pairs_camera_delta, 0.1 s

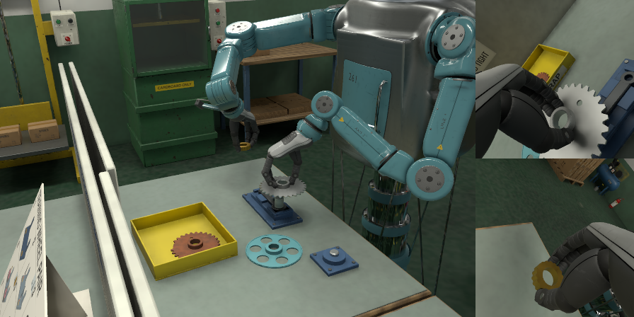R 17 -41 1351, 4 92 40, 63 -33 70, 35, tips 14 22 124, 21 73 125, 4 71 124. L 115 57 1139, 3 92 39, 99 -8 11, 30, tips 15 -24 124, 22 -69 125, 4 -69 125. Base. Camera 624, -3 -92 -39

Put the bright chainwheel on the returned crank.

R: position x=+0 y=+0 z=+0 grip=-15 thumb thumb_x=+2 thumb_y=+20 thumb_z=-5 index index_x=+0 index_y=-13 index_z=-3 middle middle_x=+0 middle_y=-6 middle_z=-2 | L: position x=-8 y=-6 z=+15 rotation rx=+0.2 ry=+0.0 rz=+0.2 grip=-15 thumb thumb_x=+2 thumb_y=-25 thumb_z=-8 index index_x=-1 index_y=+15 index_z=-4 middle middle_x=+0 middle_y=+8 middle_z=-2 | base forward=+0 left=+0 turn_left=+0.0
